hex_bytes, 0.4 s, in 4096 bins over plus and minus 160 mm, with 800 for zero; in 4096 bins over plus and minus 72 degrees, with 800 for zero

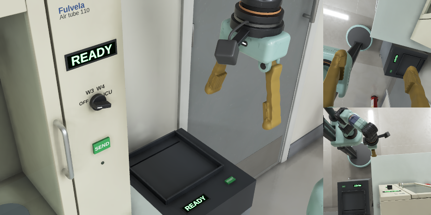R 121 341 522, -5 100 0, -64 -3 77, 100. Camera 1672, 0 56 83, 100 -1 0

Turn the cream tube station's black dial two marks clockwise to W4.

8BE9EF93E6CE9327B7459
